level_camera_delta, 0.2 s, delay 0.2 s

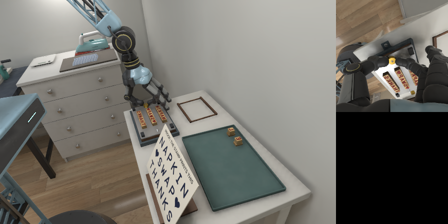R -150 463 746, 10 99 -1, 98 -10 -16, 14, tips 0 -20 157, 30 95 176, 0 18 160, -30 95 177. Base. Camera 502, -7 57 82, 99 12 0

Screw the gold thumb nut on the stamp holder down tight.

R497503500498515494501t500498500i500500500m500499500r500500500 B500500500
